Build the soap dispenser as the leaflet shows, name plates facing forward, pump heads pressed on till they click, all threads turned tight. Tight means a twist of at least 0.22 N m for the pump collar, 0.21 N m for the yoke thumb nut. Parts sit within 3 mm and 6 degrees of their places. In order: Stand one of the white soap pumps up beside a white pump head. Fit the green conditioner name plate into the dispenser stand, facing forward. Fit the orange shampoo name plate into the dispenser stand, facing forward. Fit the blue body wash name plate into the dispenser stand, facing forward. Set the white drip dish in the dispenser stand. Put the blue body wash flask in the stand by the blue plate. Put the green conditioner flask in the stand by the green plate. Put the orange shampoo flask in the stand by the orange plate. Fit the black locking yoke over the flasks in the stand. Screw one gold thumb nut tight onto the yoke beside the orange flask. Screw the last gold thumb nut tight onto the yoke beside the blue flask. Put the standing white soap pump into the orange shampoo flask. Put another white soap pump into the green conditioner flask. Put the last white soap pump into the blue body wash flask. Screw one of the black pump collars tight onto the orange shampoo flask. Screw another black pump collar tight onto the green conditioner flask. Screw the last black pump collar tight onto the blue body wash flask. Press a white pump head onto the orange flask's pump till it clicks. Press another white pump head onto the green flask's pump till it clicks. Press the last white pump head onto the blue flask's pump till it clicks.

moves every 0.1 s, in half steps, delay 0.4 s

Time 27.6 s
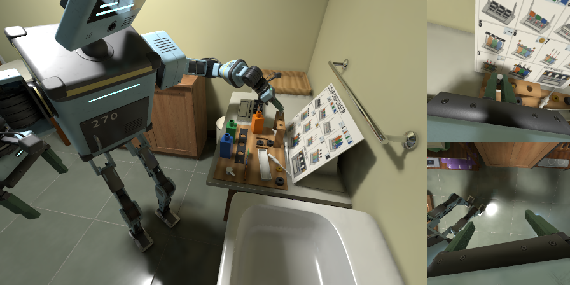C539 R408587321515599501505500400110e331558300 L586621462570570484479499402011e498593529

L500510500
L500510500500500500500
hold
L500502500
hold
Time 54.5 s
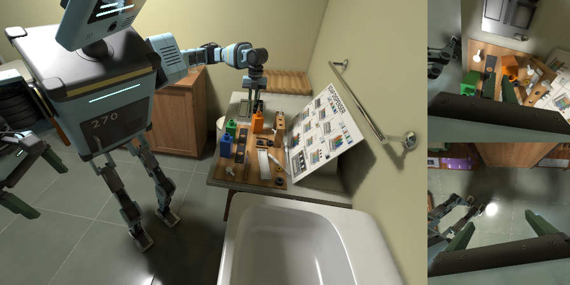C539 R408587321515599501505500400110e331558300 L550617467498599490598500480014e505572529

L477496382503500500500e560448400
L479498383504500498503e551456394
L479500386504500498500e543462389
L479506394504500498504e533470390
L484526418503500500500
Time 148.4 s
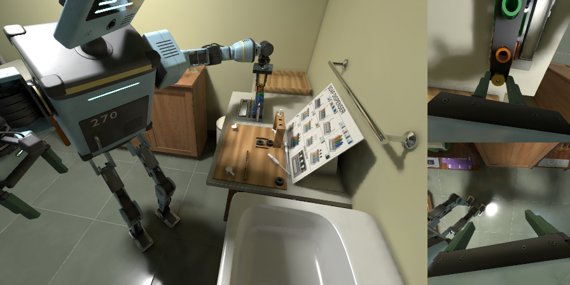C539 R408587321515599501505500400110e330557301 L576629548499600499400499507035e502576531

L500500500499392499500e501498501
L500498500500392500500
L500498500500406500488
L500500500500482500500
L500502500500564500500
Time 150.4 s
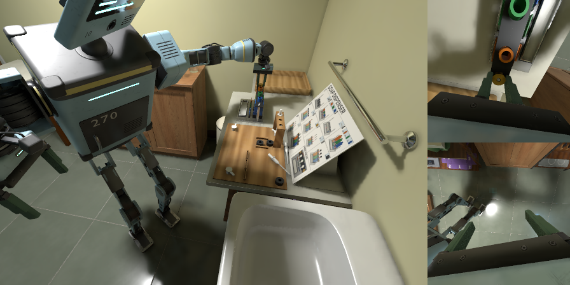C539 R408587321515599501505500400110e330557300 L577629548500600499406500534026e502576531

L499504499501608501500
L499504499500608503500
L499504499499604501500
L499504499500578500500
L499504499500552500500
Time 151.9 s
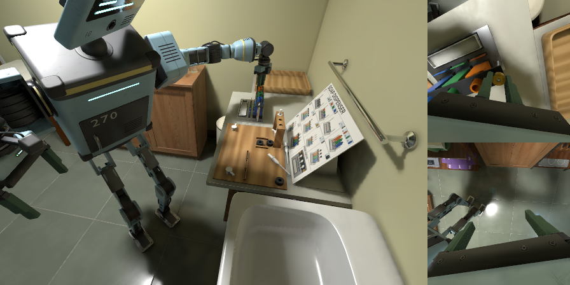C539 R408587321515599501505500400110e330557300 L577629549499600499585501553026e502574531

L499502499500540500500
L499502499500536500500
L499502499499534501500
L499502499499540501500
L499504499500566500500e500494503
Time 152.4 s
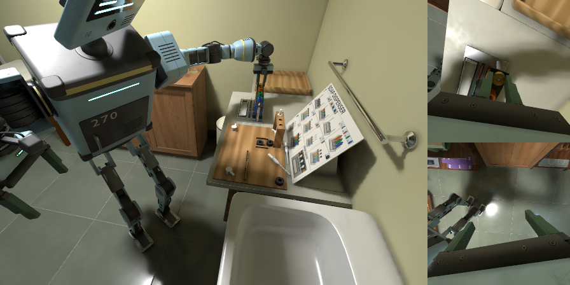C539 R408587321515599501505500400110e330557300 L577629548500600499599500489026e502574531

L499504499501594501500
L499504499501606501500
L499504499499600501500
L499502499499562501500
L500502497500522500500
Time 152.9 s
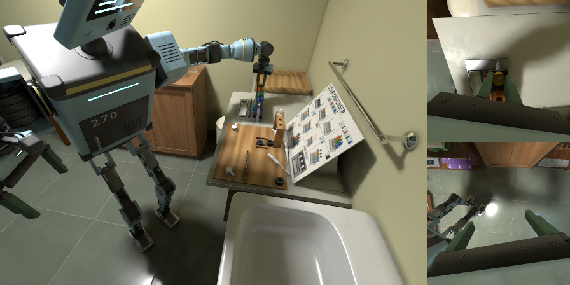C539 R408586321515599501505500400110e330557301 L577629549500600499578500438026e502573531

hold
hold
L500500500500500500500
hold
hold
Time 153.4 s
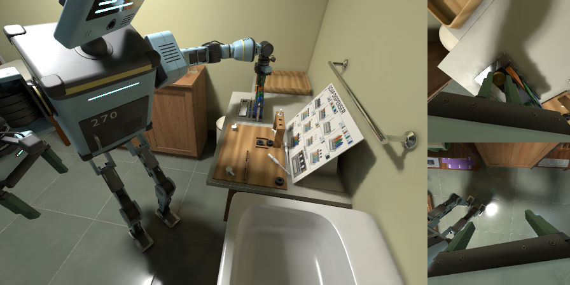C539 R408587321515599501505500400110e330557301 L576629549500600499540499408025e502573531

hold
L501500499500454500510
L500502497500408500500
L500502500500392500500
L499502501500392500500
L500500500499392499500
L500500500499392499500e499498501
L500500500500394500500
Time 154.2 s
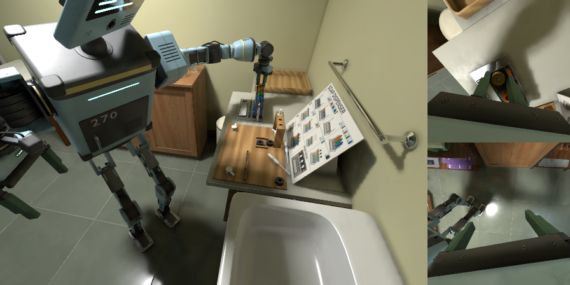C539 R408587321515599501505500400110e330557301 L577629548499600499575500434035e502574531

L500498500500394500500
L500500500499392499500
L500500500499390499500
L500500500500392500500
L499500501500398500500e501496501
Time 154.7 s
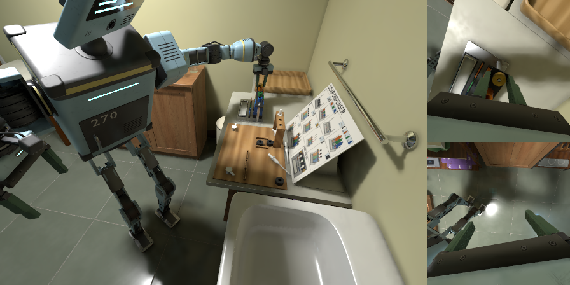C539 R408587321515599501505500400110e330557301 L577629548499600499596501529035e502575531

L500500500500422500500
L500500500500450500500
L500500500499462499500
L500500500500464500500
L500500500500464500500
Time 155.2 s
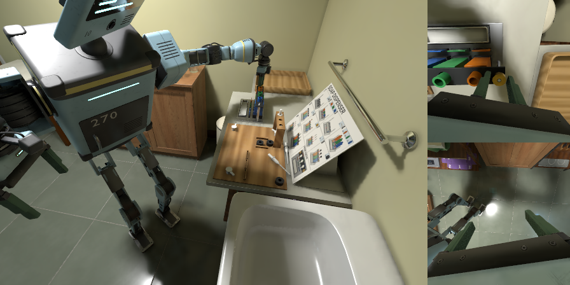C539 R408587321515599501505500400110e330557300 L576629549499600499529501596035e502575531

L500500500500460500500
L499500501500434500500
L500500500499408499500
L500500500499396499500
L500500500500392500500
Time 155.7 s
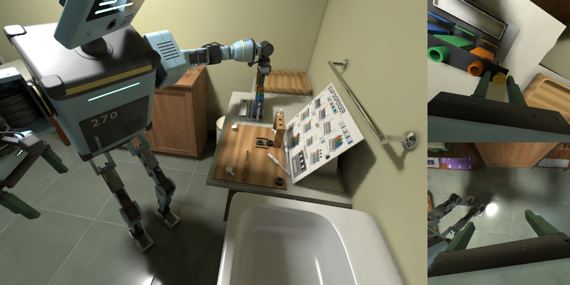C539 R408587321515599501505500400110e330557300 L577629548499600499492501600035e502576531

L500500500500392500500e499500499
L500500500499392499500
L501498501499392499500
L501500501500394500500
L500500500500394500500e500500500
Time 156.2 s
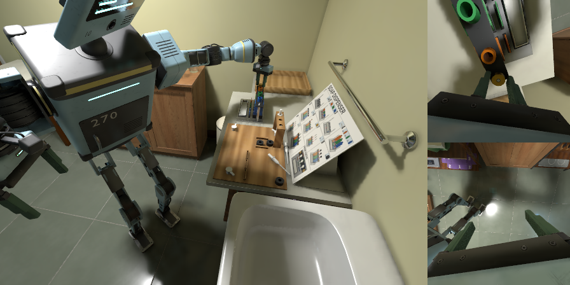C539 R408587321515599501505500400110e330557301 L576629548499600499417500556035e502577530

L500498500501392499500
L500498500500392497500
L500500500499392499500
L500502500499392499500
L500500500500408500487
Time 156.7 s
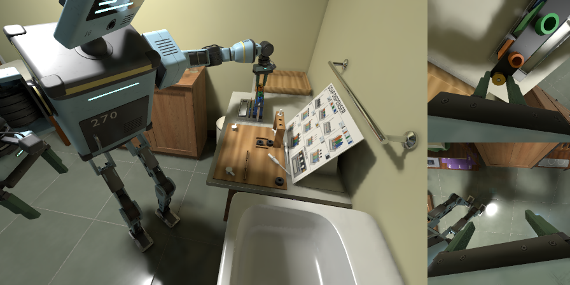C539 R408587321515599501505500400110e330557300 L577629548499600499409499458035e503578530

L499500501500482500500e499496501
L500500500500562500500
L500500500501602501500
L500500500501610501500
L500500500501610501500
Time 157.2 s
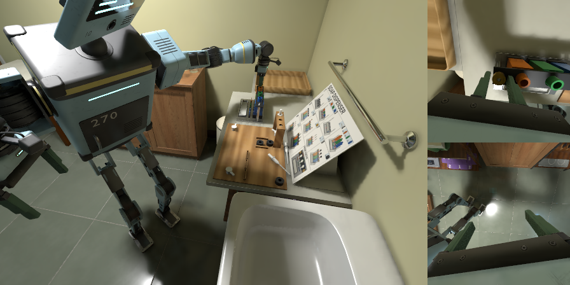C539 R408587321515599501505500400110e330557301 L577629548499600499474499403026e503579530

L500502500500606500500
L499502499501608501500e500488506
L499502499501610501500
L499502499501610501500
L499502499500608503500
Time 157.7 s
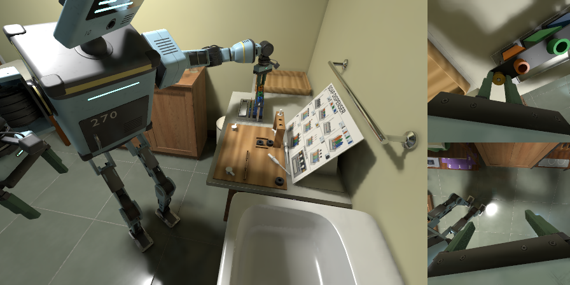C539 R408587321515599501505500400110e330557301 L577629548499600499407499463025e503578530

L499502499500608503500
L499502499500608503500
L499502499501608501500
L499502499501608501500
L499502499500608503500
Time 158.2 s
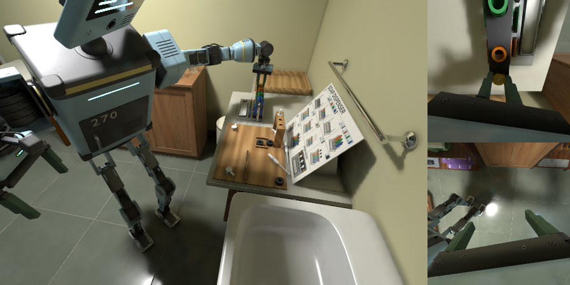C539 R408587321515599501505500400110e330557301 L577629548500600499420500560025e502576530

L499502499501608501500e500492503
L499502499501610501500
L499502499501608501500
L499502499501608501500
L499502499501608501500
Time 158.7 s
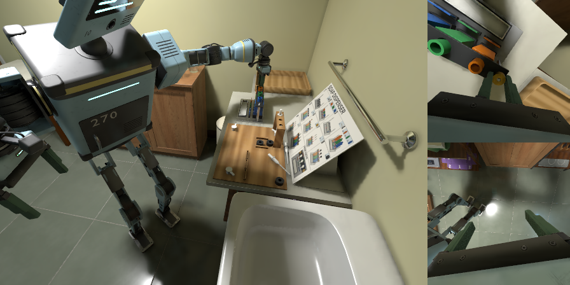C539 R408587321515599501505500400110e330557301 L577629548500600499509501600025e502576531

L499502499501608501500
L499502499501608501500e497490503
L499504499501610501500
L499504499501604501500
L499504499500578503500
